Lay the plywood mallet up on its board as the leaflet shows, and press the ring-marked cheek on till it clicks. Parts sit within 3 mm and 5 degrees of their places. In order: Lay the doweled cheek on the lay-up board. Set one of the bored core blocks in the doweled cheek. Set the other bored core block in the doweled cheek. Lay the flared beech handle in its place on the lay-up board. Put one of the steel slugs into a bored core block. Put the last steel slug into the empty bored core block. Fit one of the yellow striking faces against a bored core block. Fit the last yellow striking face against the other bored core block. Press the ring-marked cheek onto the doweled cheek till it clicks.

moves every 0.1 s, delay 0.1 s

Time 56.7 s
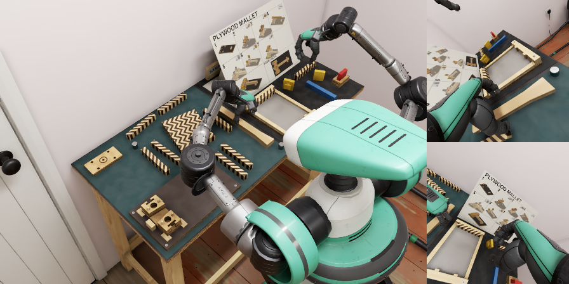C548 R580714537500600500440500580028t515525624i523568626m507568625r490540566l478539559e658714487 L529761514500600500430500429065t515493624i524413625m506413625r490460566l479461560e487713419

hold
Lt500494500i500506500m500506500
Lt500489500i500512500m500511500
Lt500488500i500513500m500512500
Lt500498500i499501500m500501500
Lt501489498i499505499m500505498r500499498l500500498
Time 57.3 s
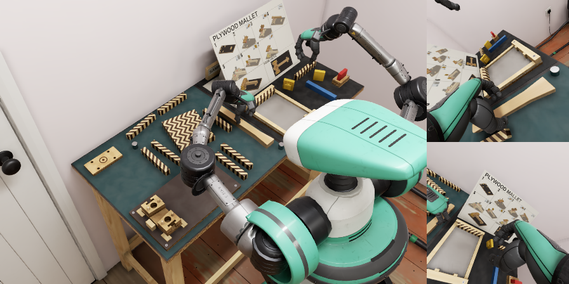C548 R580714537500600500440500580028t515525624i523568626m507568625r490540566l478539559e658714487 L529761514500600500430500429043t515483624i524425625m506425625r490460566l479461560e487713418

Lt500498500i500503500m500503500r499500500l500500499
Lt500497500l500500501
Lt501491499i500504500m500504500r500500499l500500499
Lt500499500i500500501m500501500r500500501l500500501
Li500499500r500500501
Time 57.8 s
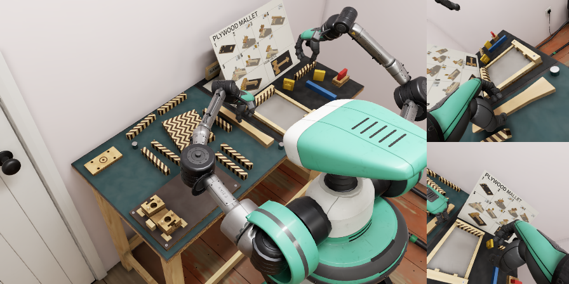C548 R580714537500600500440500580028t515525624i523568626m507568625r490540566l478539559e658714487 L529761514500600500430500429030t516474624i524429625m506429625r490460565l479461559e487713418

L501502500t499505501l500500501
L501504500500501500500
L502509500500502500500
L503514500500502500500
L502517500
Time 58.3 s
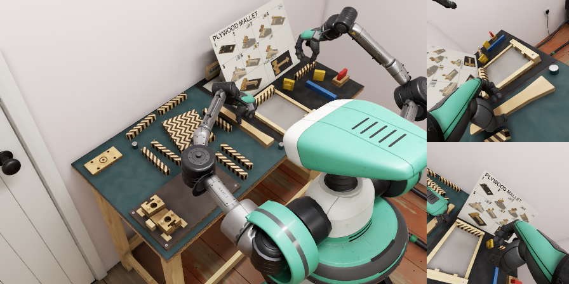C548 R580714537500600500440500580028t515525624i523568626m507568625r490540566l478539559e658714487 L530764514500600500428500430036t515479624i524428625m506428625r490460566l478461560e488714419

L501518500500501500500
L500516500
L500511500
L500506500
hold
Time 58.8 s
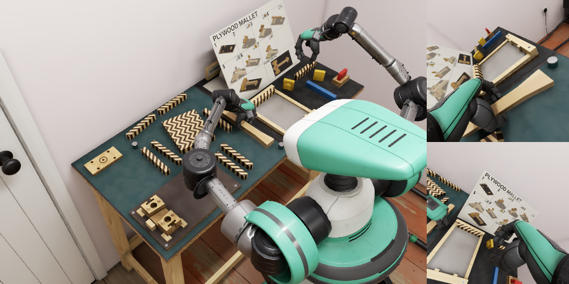C548 R580714537500600500440500580028t515525624i523568626m507568625r490540566l478539559e658714487 L530772514500600500428500431036t515479624i524428625m506428625r490460566l478461560e489719419

hold
hold
Lt500494500i500504500m500504500
hold
Lt500494500i500504500m500504500
Lt500495500i500504500m500504500
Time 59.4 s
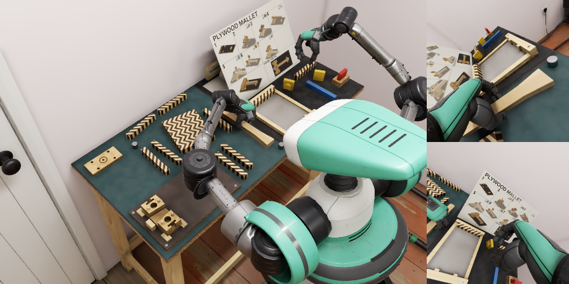C548 R580714537500600500440500580028t515525624i523568626m507568625r490540566l478539559e658714487 L530772514500600500428500431028t515474625i524431625m506432625r490460566l478461560e489719419

Lt500501500i500504500m500505500
Lt500497499i500501500m500501500
Lt501491498i499502500m500502499r500500498l501500498
Lt502484496i499503499m500503498r500500497l501500497
L500496500t501484495i499506498m500506497r500500497
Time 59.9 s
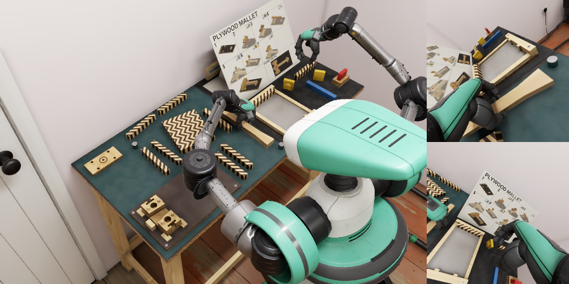C548 R580714537500600500440500580028t515525624i523568626m507568625r490540566l478539559e658714487 L530772514500600500428500431025t515472624i523433626m506433625r490460565l479461559e489719419

L501489500t501485496i499508498m500508497r500500497l501500497
L501477500t501487497r500500497e499486500
L500465500r500500497l501500498e499480498
L498458497500501500500t501486496r500500497l500500498e498480498
L495458491500504500500e495482495
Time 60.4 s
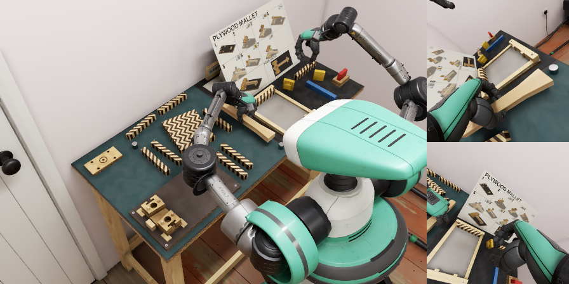C548 R580714537500600500440500580028t515525624i523568626m507568625r490540566l478539559e658714487 L530761514500600500427500431023t515472624i523433625m507433625r490460561l479461555e488715419

L487468480500511500500t501485496i500507498m499507498r500499497l500500498e487489489
L478481467499518500500e479497483
L471492455499524500500e472505476
L465498447499528499500r500499499l500499499e470508471
L462499443499530499500e472508468
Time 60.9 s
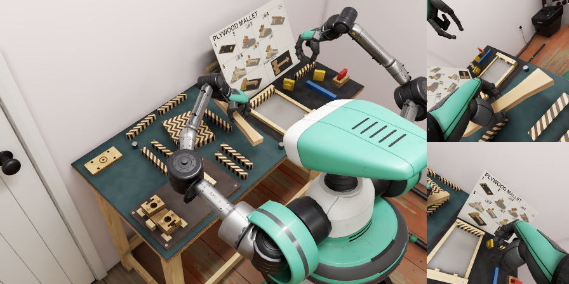C548 R580714537500600500440500580028t515525624i523568626m507568625r490540566l478539559e658714487 L519750498499600501411500455023t515471624i524433625m506433625r490460557l479461552e479710412

L462500441499531500500e476507470
L463500441498532500500r499499499l500499499e480506471
L463500441498532500500e483505472
L462500442499532500500e484504470
L461500441499532500500r500498499l500499500e486502470
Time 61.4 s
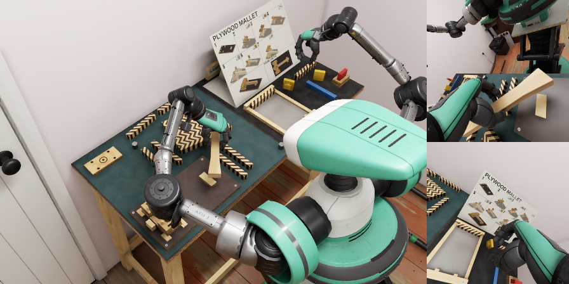C548 R580714537500600500440500580028t515525624i523568626m507568625r490540566l478539559e658714487 L499750468499600502401499511023t515471624i524433625m506433625r490458556l478459551e466714395

L462501441498532500500e487502468
L462499441499532500500e489496468
L465500446499529500500e491487466
L469500454499525501500e494479469
L478506465498518500500e497482477
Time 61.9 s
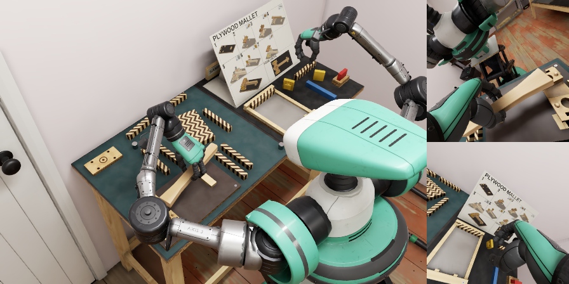C548 R580714537500600500440500580028t515525624i523568626m507568625r490540566l478539559e658713487 L479750439499600503421497561023t515471624i524433625m506433625r490457555l478458551e459712377

L486511479498511500500e499488486
L493513490499506500500e500494493
L497513496
L500508499
hold
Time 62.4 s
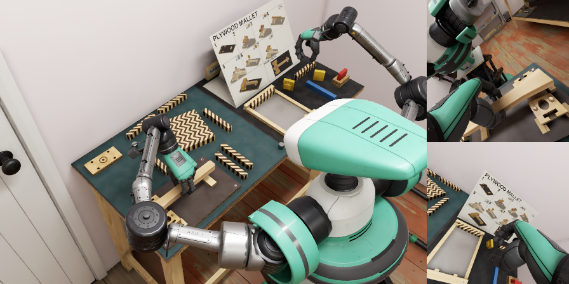C548 R580714537500600500440500580028t515525624i523568626m507568625r490540566l478539559e658713487 L473756431500600502431498572023t515471624i524433625m506433625r490457555l478458551e458707369

hold
hold
L499499499501500499500
L497499498503500496500
L496500497504500494500
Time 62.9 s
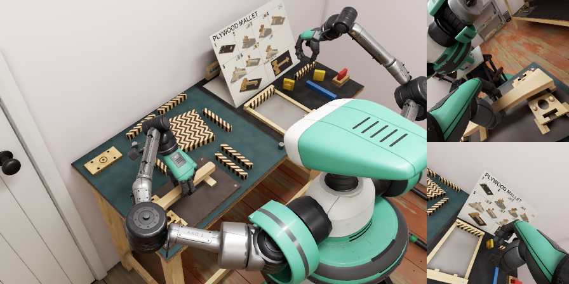C548 R580714537500600500440500580028t515525624i523568626m507568625r490540566l478539559e658713487 L473756431501600503431499573023t515471624i524433625m506433625r490457555l478458551e458707369

L495500496505500494500
L497500497503500495500
L499501499
hold
L500501500
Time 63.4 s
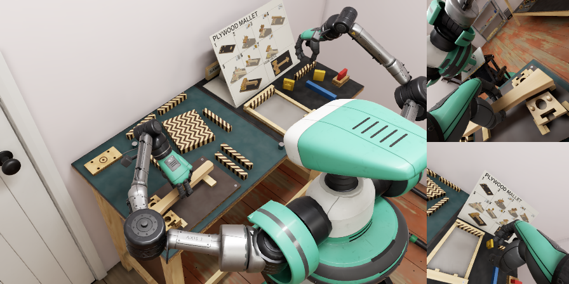C548 R580714537500600500440500580028t515525624i523568626m507568625r490540566l478539559e658713487 L472757430509599508431501573023t515471624i524433625m506433625r490457555l478458551e458709366

L500503500
L501505500
L502505501
L503504502
L504502504501500500500
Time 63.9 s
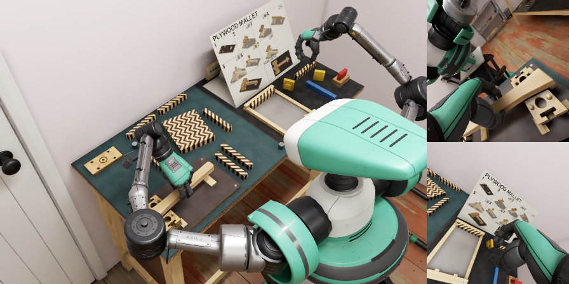C548 R580714537500600500440500580028t515525624i523568626m507568625r490540566l478539559e658713487 L472759431509599508431501572023t515471624i524433625m506433625r490457555l478458551e458710366

L505501505
L505504504499500502500
L504508503497500503500
L502506501497500502500
L500502500499500501500
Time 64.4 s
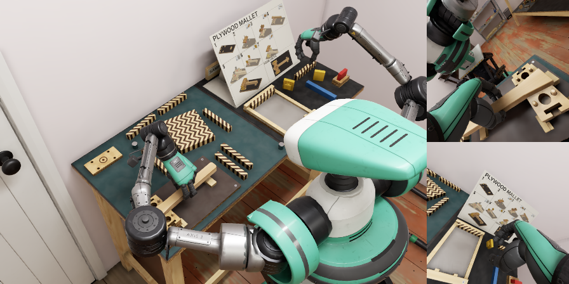C548 R580714537500600500440500580028t515525624i523568626m507568625r490540566l478539559e658713487 L475762433506600506431500573023t515471624i524433625m506433625r490457555l478458551e458711369

hold
hold
L501504500499500501500
L501510500497500502500
L501511500497500503500
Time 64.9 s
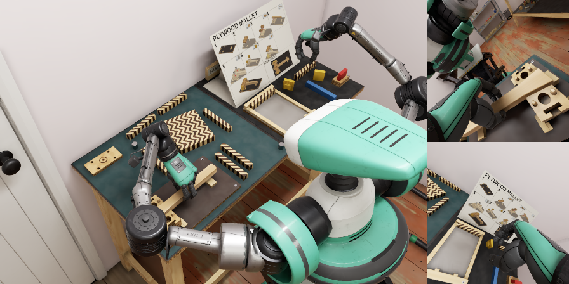C548 R580714537500600500440500580028t515525624i523568626m507568625r490540566l478539559e658713487 L475763432505600504431500572023t515471624i524433625m506433625r490457555l478458551e458711369

L500508500e500499504
L500504500
hold
hold
hold
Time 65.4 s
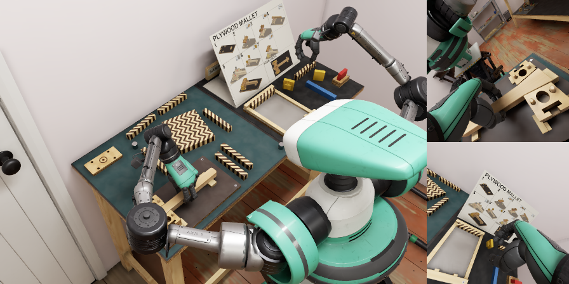C548 R580714537500600500440500580028t515525624i523568626m507568625r490540566l478539559e658714487 L475767433503600502431500572023t515471624i524433625m506433625r490457555l478458551e458711371

Rt500501500i500499500 L500500500t501490498i499506499m500506498
Rt501506499i500497499m500498499r500500499 Lt500496499i500502499m500502499
Rt500501500i500499500m500498500r499500500 Lt500501500i500499500m500499500
Rt500505499i500497499m500497499r500500499 Lt500501500
Rt500498500i500501500m500500501r500500501 Lt500502500i500498500m500498500
Lt500502500i500497500m500497500
L501493500t500506500i500495500m500495500r500501501l500501501
L501484500t500505500i500497500m500497500r500501502l500500503
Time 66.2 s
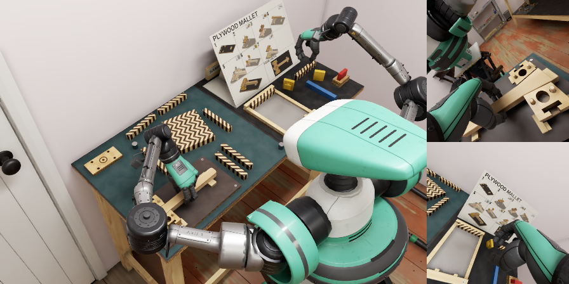C548 R580714537500600500440500580024t515528624i523566625m507567625r490540566l478540559e658714487 L474767433503600502431500572029t515474625i524430625m506430625r490457555l478458551e458711371

L501472500r500502506l500501504
L503465500499498500500r500501504l501502506
L511467503499493500500r500501506e501488500
L521477507500487500500r500501505l501500502e501490499
L536488512500478501500r500501503l501500502e501492499
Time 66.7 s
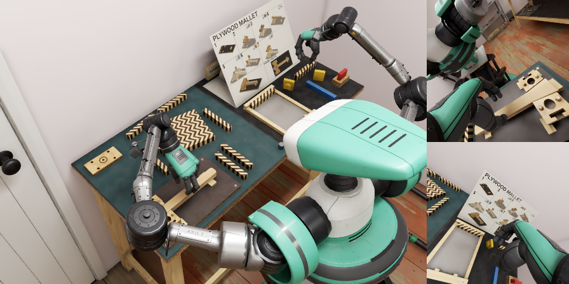C548 R580714537500600500440500580026t515527624i523567625m507567626r490540567l478540559e658714487 L477753433502600502428500569037t515479625i524428625m506427625r490459562l478460557e458707371

Rr500500499 L548495515499470501500r500500502
L557500516499465500500r500500501
L559501518500463500500l500501501e500497496
L555500517500465499500e501494498
L548499515500470499500e501494500
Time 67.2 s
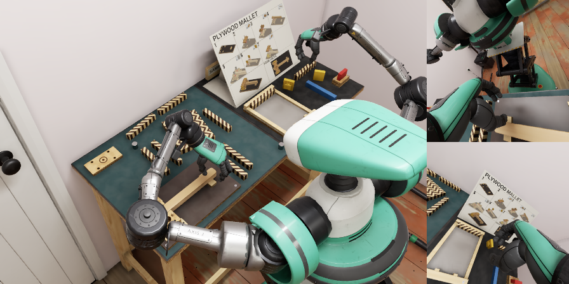C548 R580714537500600500440500580026t515527624i523567625m507567626r490540566l478540559e658714487 L502750440499600500403499523037t515479625i524428625m506427625r490460566l479461559e459704370

L535500510500478499500e501496501
L521501507501486499500e501497501
L510500503501493499500
hold
hold
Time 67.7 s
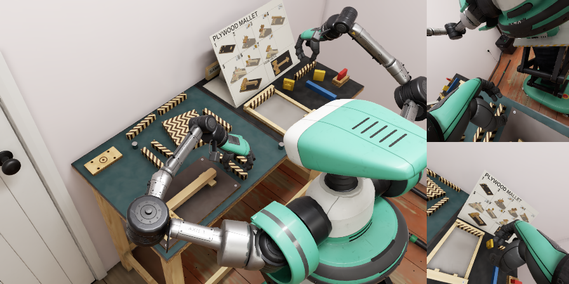C548 R580714537500600500440500580026t515527624i523567625m507567626r490540566l478540559e658714487 L518750445500600499401500487037t515479625i524428625m506427625r490460566l479461560e459702370

hold
hold
hold
R501499500
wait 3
B500497500
B502488500
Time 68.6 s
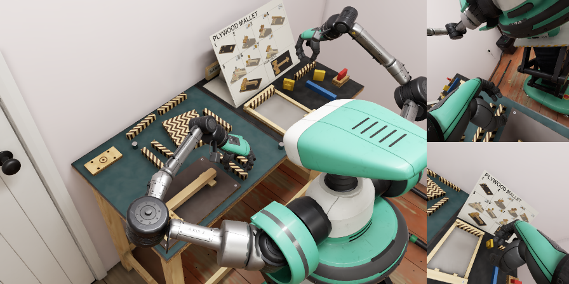C548 R580714537500600500440500580026t515527624i523567625m507567626r490540566l478540559e658714487 L518750445500600500401500487037t515479625i524428625m506427625r490460566l479461560e459702370

B504476500
B505463500
B506453500
B508445500
B509441500
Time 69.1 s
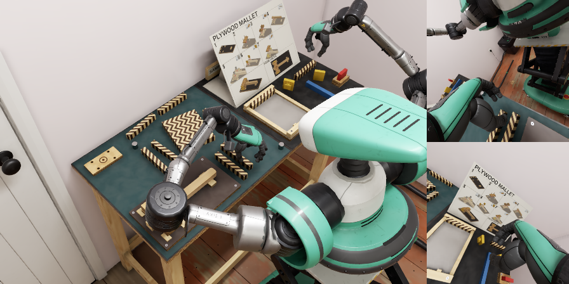C548 R593714549500600500440500580026t515527624i523567625m507567626r490540566l478540559e669714498 L531750457500600500401500487037t515479625i524428625m506427625r490460566l479461560e470702380

B509439500
B509440501
B508443501
B507448500
B506457500
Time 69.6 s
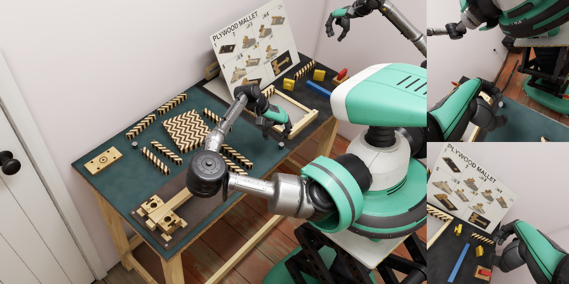C548 R615714573500600500440500580026t515527624i523567625m507567626r490540566l478540559e691714520 L553750480500600500401500487037t515479625i524428625m506427625r490460566l479461560e492702403

B505468500
B503480500
hold
hold
L498500497t500499500m500501500 B500500500
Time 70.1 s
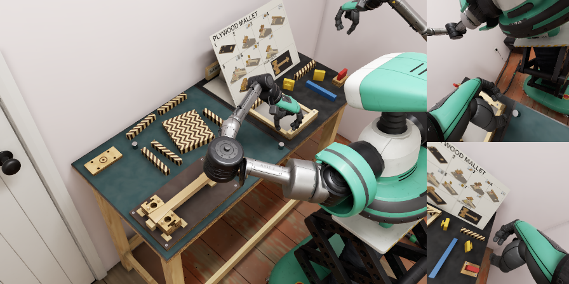C548 R624714581500600500440500580026t515527624i523567625m507567626r490540566l478540559e702714531 L562750489500600499401500487037t515479625i524428625m506427625r490460566l479461560e503702414

L498504498t500498500
L500510500t501494499i499503500m500503499r500500499l500500499
L500518499t500497500i499502500m500502500r500500501
L498524497500501500500t500498500m500501500r500500501
L498527497t500493499i500503499m500504499r500500499l501499499
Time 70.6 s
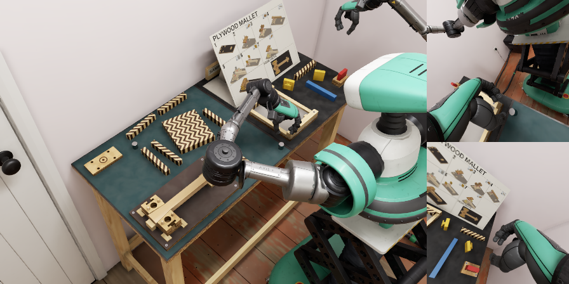C548 R624714581500600500440500580026t515527624i523567625m507567626r490540566l478540559e702714531 L562756488500600500401500487030t515475624i523430625m506430625r490460566l478461559e503704413

L499527499t500499500i500501500m500501500r500500499l501500500e499508501
L500527500t500495499i500503500m500503500r500500499e499508501
L501526500t500503501i500501501m500500501r500500501l500500501e499507501
L500521499
L500513500m500499500
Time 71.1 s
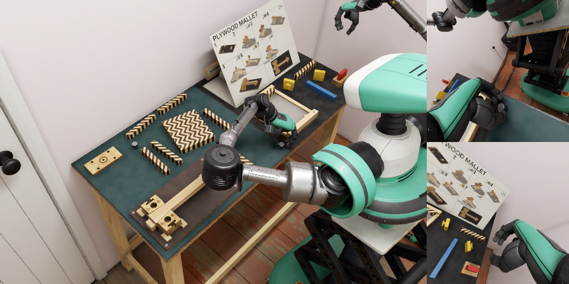C548 R624714581500600500440500580026t515527624i523567625m507567626r490540566l478540559e702714531 L561770488501600500401501488025t515472624i523432626m506432625r490460566l479461559e502709414

L500507500
L500502500
hold
hold
L500499501
L500499503
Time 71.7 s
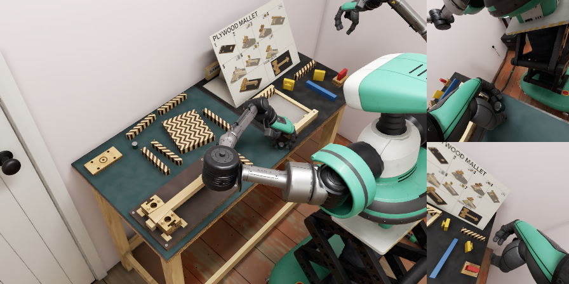C548 R624714581500600500440500580026t515527624i523567625m507567626r490540566l478540559e702714531 L561772488501600500401500488027t515474625i523432626m506432625r490460566l479461560e502710414

hold
L500500501
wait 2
Lt500496500i500504500m500503500
Lt500493500i500506500m500505500
Li500507499m500505500
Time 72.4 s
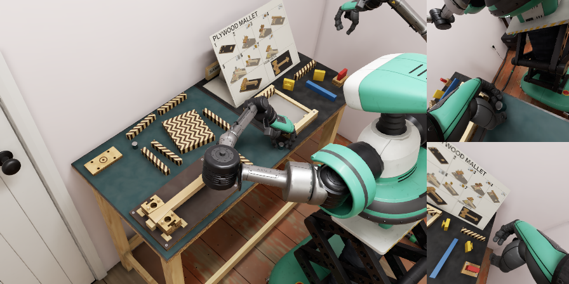C548 R624714581500600500440500580026t515527624i523567625m507567626r490540566l478540559e702714531 L561772489501600500401501488026t515473625i523433626m506432625r490460566l479461560e502710415

Lt500494500i500507500m500505500
Lt500499500i500502500m500505500
Li500500499m500505500
Lt500495499i500504499m500501500
Lt501490498i499506499m500501499r500500499l500500499
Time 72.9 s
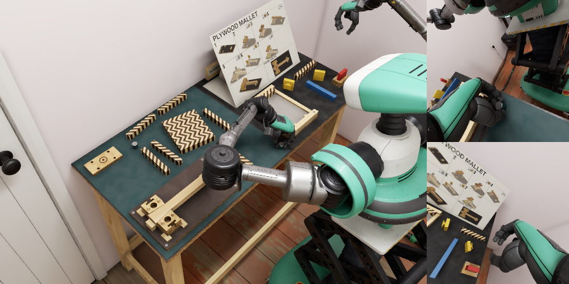C548 R624714581500600500440500580026t515527624i523567625m507567626r490540566l478540559e702714531 L561772489501600500401501488015t515469625i524439626m506440626r490460566l479461560e502710415

L500499500t501488497i499507499m500502498r500500497l501500497
L500493500m500503498
L500485500r500500497l501500497
L500473500r500500497
L499463499500499500500r500500497l500500498e501486495
